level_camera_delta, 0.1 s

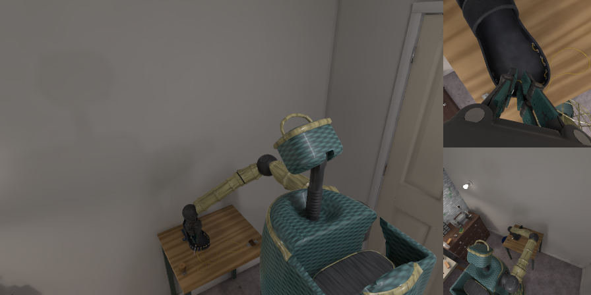R -208 1187 1204, 5 98 18, 96 0 -27, 12. Camera 1313, -2 45 89, 100 5 0

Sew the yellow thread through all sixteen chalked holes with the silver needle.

R498499492499500500500
